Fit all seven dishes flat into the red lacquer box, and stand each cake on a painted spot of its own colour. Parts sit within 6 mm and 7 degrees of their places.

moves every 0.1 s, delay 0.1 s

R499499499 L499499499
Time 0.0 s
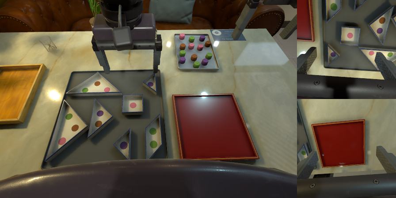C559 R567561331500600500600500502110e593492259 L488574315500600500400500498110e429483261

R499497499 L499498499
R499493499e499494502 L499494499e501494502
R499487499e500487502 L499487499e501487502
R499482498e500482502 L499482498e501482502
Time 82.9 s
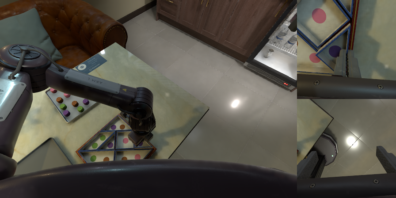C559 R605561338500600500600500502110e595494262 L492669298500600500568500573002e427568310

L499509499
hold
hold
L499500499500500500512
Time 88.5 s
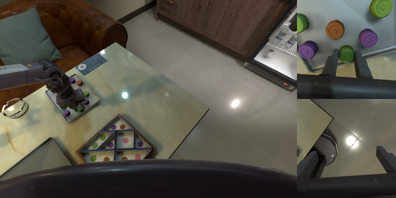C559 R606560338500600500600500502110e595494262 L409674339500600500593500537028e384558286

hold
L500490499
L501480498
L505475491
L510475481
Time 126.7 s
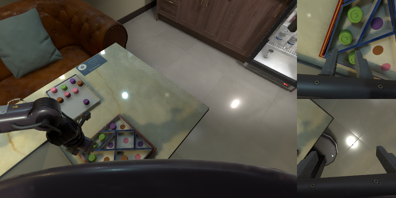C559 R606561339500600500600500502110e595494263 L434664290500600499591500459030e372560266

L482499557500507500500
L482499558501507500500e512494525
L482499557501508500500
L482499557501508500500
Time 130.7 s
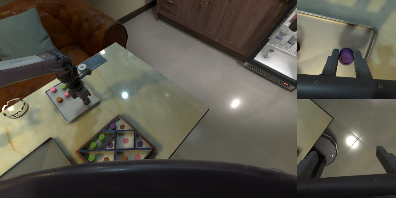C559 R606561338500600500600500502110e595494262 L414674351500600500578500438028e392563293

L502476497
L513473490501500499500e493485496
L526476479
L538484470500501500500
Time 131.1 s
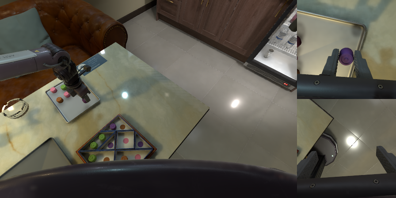C559 R606561338500600500600500502110e595494262 L418665348500600501578500438028e389559291

L547493464
L551498462499501500500
L551499462500502500500
L551500461500502500500
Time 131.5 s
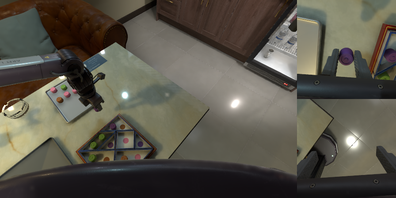C559 R606561338500600500600500502110e595494262 L439662333500600501577500436028e388558290

L551500460499502500500
L551500461500502500500e524507520
L550500462500502500500e530508522
L550500462500502500500e534511522
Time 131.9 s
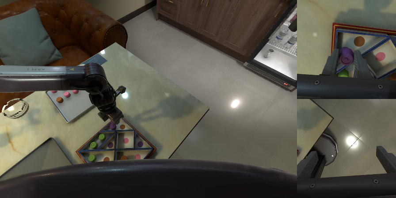C559 R606561338500600500600500502110e595494262 L462662316500600501575501434028e396561297

L550500462500502499500e539512521
L545501465e540512518
L538503471500501500500e542507516
L529505477e537498514
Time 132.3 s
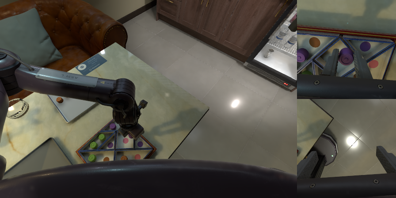C559 R605561338500600500600500502110e595494262 L483663300500600501573500432028e412566306

L519505484
L509503491
hold
hold
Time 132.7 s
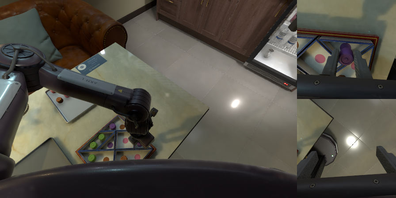C559 R605561338500600500600500502110e594494262 L490665295500600501573501432028e424567310

hold
hold
hold
L499500500
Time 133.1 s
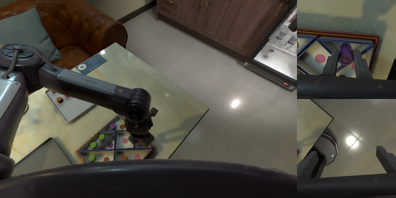C559 R605561338500600500600500502110e595494262 L490665295500600501573501432028e424567310

hold
hold
hold
L499505500499500500500
L499511501
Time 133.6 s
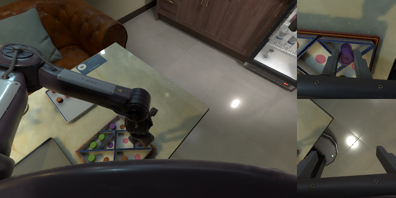C559 R605561338500600500600500502110e595494262 L490665295500600501573501432028e424567310

L499513500
L499512499
L500510499
L499507499500500500503
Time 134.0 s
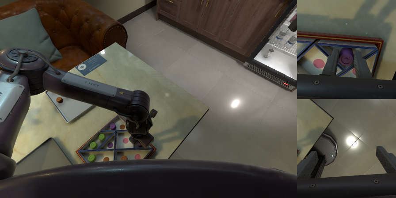C559 R605561338500600500600500502110e595494262 L490670295500600500573500432028e425570309

L499504499
hold
hold
hold
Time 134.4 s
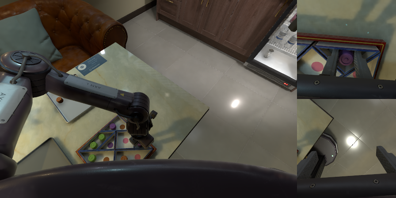C559 R605561338500600500600500502110e595494262 L490673295500600499573500432028e425571309

hold
hold
L499491499
L497481501
L487478508
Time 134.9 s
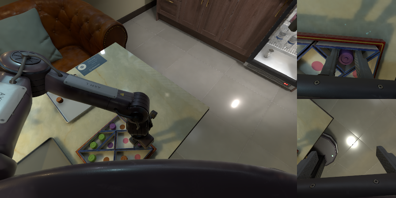C559 R605561338500600500600500502110e595494262 L490671295500600499573500432031e425570309

L476479517500499499505
L463486527500498499500
L453494534500497500500
L450498536500495500500
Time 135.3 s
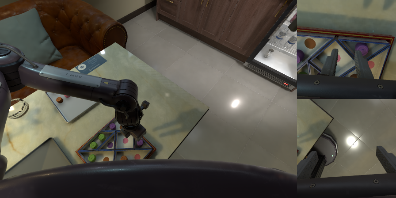C559 R605561338500600500600500502110e594494262 L480663303501600500574499433031e412563307

L450499537500495500500e468486482
L450499537500495501500e473488483
L450499537500494501500e478493484
L450500537500494500500
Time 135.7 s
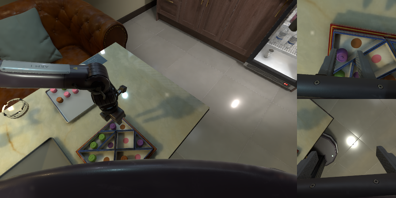C559 R606561338500600500600500502110e595494262 L458662320500600499579499438036e397557298

L450500537501494500500
L450500536501494500500
L450500536500494500500
L450500537500494500500
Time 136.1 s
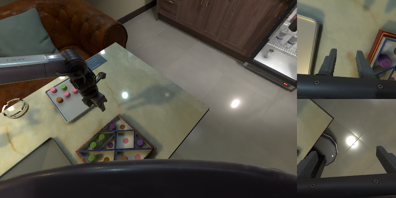C559 R606561338500600500600500502110e595494262 L436662337500600499584499446036e390556292

L451499537501494501500
L451499536501494501500
L452500536500494500500
L456501533500496500500
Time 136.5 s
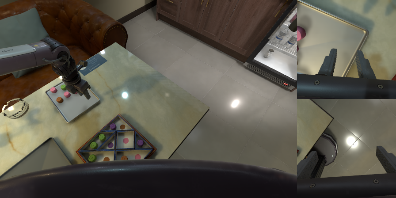C559 R606561338500600500600500502110e595494262 L414663354500600499589500454036e391556293

L461502529501497501500
L469503522501497501500
L478503515
L489502507
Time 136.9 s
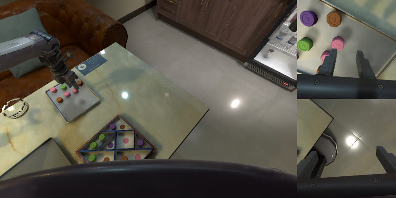C559 R606561338500600500600500502110e595494262 L397664367501600499591499459036e400560300

L497500501
hold
hold
hold
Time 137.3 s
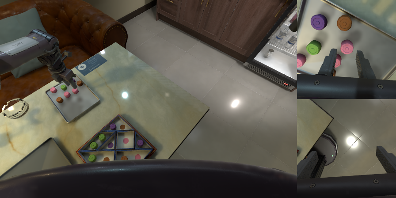C559 R606561338500600500600500502110e595494262 L394665369500600499591500459036e403562301

hold
L501499498
L501499497
hold
hold
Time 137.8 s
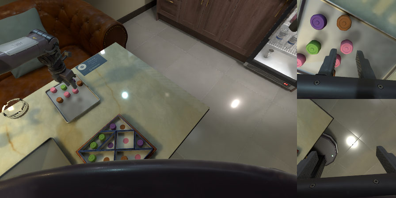C559 R606561338500600500600500502110e595494262 L394665369500600500591500459036e403562301

hold
L500506498
L500514497
L500516497
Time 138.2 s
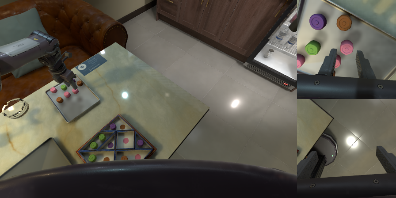C559 R606561338500600500600500502110e595494262 L394667369500600499591500460036e403563302

L501515498501500500494
L501512498
L500508498
L500503498
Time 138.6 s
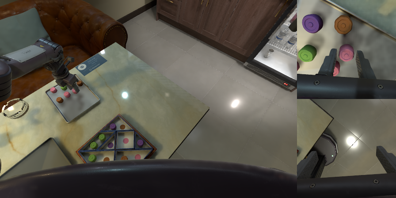C559 R606561338500600500600500502110e595494262 L394673369500600500591500460034e406568302

L501501498
hold
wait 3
L500499498500500500497
hold
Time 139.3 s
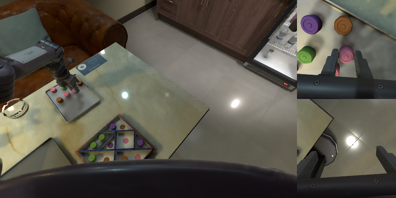C559 R606561338500600500600500502110e595494262 L394674369500600500591500460030e406569302

hold
hold
hold
hold
